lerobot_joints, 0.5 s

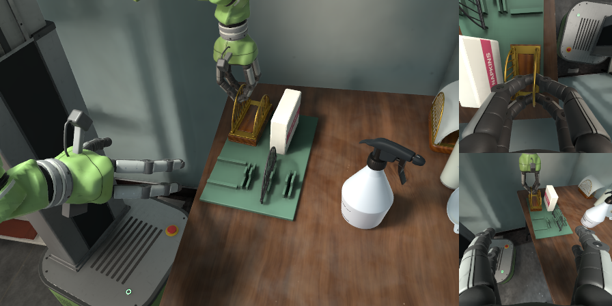R joints 28 -34 74 48 105 -138 30, 402 -157 214, 8 82 -56, 99 -3 10, 126, tips 18 -74 147, 18 74 147, -18 74 147, -18 -74 147. L joints 3 -34 56 73 37 -111 40, 399 207 100, 5 -1 -100, -99 -11 -5, 0, tips 20 1 145, 18 -5 146, -18 -5 145, -18 3 145. Torso joints 840. Camera 756 -465 674, -36 60 -71, 89 46 -6
{"right_j1.pos": 28.4, "right_j2.pos": -34.0, "right_j3.pos": 74.0, "right_j4.pos": 48.0, "right_j5.pos": 105.5, "right_j6.pos": -137.8, "right_j7.pos": 30.3, "right_grip.pos": 100, "right_thumb_x.pos": 18.4, "right_thumb_y.pos": -73.8, "right_thumb_z.pos": 146.7, "right_index_x.pos": 18.4, "right_index_y.pos": 73.6, "right_index_z.pos": 146.7, "right_middle_x.pos": -18.4, "right_middle_y.pos": 73.6, "right_middle_z.pos": 146.7, "right_ring_x.pos": -18.4, "right_ring_y.pos": -73.6, "right_ring_z.pos": 146.7, "left_j1.pos": 2.6, "left_j2.pos": -34.3, "left_j3.pos": 55.9, "left_j4.pos": 72.6, "left_j5.pos": 37.0, "left_j6.pos": -111.3, "left_j7.pos": 40.0, "left_grip.pos": 0, "left_thumb_x.pos": 19.6, "left_thumb_y.pos": 0.6, "left_thumb_z.pos": 144.6, "left_index_x.pos": 18.4, "left_index_y.pos": -5.5, "left_index_z.pos": 145.6, "left_middle_x.pos": -18.4, "left_middle_y.pos": -5.1, "left_middle_z.pos": 144.7, "left_ring_x.pos": -18.4, "left_ring_y.pos": 2.9, "left_ring_z.pos": 145.5, "t1.pos": 839.7}

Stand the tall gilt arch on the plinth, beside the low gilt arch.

{"right_j1.pos": 28.4, "right_j2.pos": -34.3, "right_j3.pos": 74.7, "right_j4.pos": 48.0, "right_j5.pos": 105.8, "right_j6.pos": -138.2, "right_j7.pos": 30.9, "right_grip.pos": 100, "right_thumb_x.pos": 18.4, "right_thumb_y.pos": -73.8, "right_thumb_z.pos": 146.7, "right_index_x.pos": 18.4, "right_index_y.pos": 73.6, "right_index_z.pos": 146.7, "right_middle_x.pos": -18.4, "right_middle_y.pos": 73.6, "right_middle_z.pos": 146.7, "right_ring_x.pos": -18.4, "right_ring_y.pos": -73.6, "right_ring_z.pos": 146.7, "left_j1.pos": 2.5, "left_j2.pos": -34.2, "left_j3.pos": 55.8, "left_j4.pos": 72.3, "left_j5.pos": 37.4, "left_j6.pos": -111.9, "left_j7.pos": 40.4, "left_grip.pos": 12, "left_thumb_x.pos": 18.7, "left_thumb_y.pos": 18.1, "left_thumb_z.pos": 145.8, "left_index_x.pos": 18.4, "left_index_y.pos": -17.9, "left_index_z.pos": 146.2, "left_middle_x.pos": -18.4, "left_middle_y.pos": -18.1, "left_middle_z.pos": 146.0, "left_ring_x.pos": -18.4, "left_ring_y.pos": 17.4, "left_ring_z.pos": 145.9, "t1.pos": 837.0}
